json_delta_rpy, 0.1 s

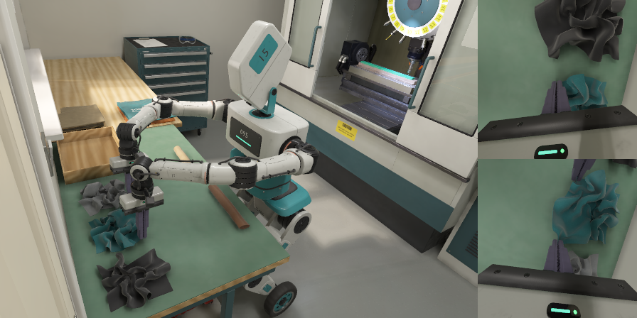R 583 -94 53, 8 14 -99, 100 -4 7, 2. L 616 85 31, 7 0 -100, 100 3 7, 2. Base. Camera 878 895 837, -54 -67 -51, -81 58 8

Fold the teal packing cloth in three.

{"right": {"position": {"x": -4.9, "y": -1.1, "z": 8.4}, "rotation": {"roll": -0.9, "pitch": -0.3, "yaw": -0.7}, "grip": 0.01}, "left": {"position": {"x": -7.1, "y": 0.5, "z": 12.6}, "rotation": {"roll": -0.2, "pitch": -0.4, "yaw": -1.2}, "grip": 0.02}}
